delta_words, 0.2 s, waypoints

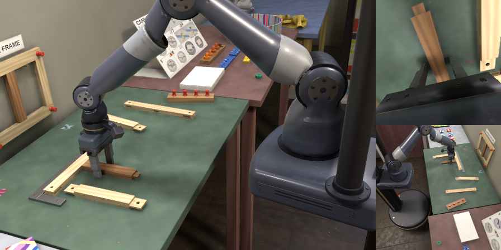R -264 601 904, 0 100 0, -37 0 -93, 53. Base. Camera 615, -3 47 88, 100 5 0

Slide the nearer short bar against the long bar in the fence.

R up 39 near 4 tipaway 0 B500500500
